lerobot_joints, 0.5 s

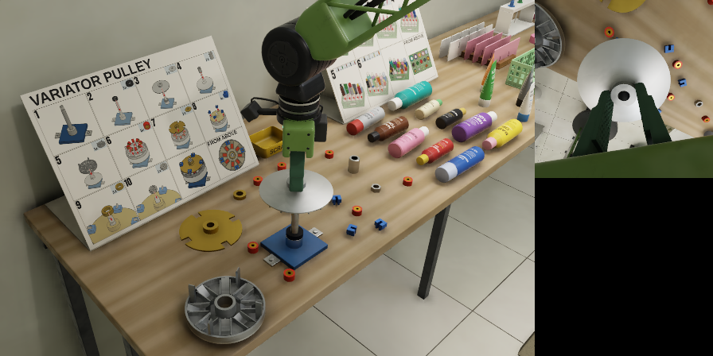R joints -1 39 91 0 50 146, 915 12 947, 0 0 -100, 58 -82 0, 32. Torso joints 567. Base. Camera 486 640 1495, 50 -64 -58, -79 -62 0
{"j1.pos": -0.8, "j2.pos": 39.5, "j3.pos": 90.8, "j4.pos": -0.1, "j5.pos": 49.8, "j6.pos": 145.6, "grip.pos": 30, "t1.pos": 567.0, "forward.pos": 0.0, "left.pos": 0.0, "turn_left.pos": 0.0}

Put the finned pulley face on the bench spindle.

{"j1.pos": -0.8, "j2.pos": 42.4, "j3.pos": 93.1, "j4.pos": -0.1, "j5.pos": 44.5, "j6.pos": 145.6, "grip.pos": 21, "t1.pos": 567.2, "forward.pos": 0.2, "left.pos": 0.0, "turn_left.pos": 0.0}
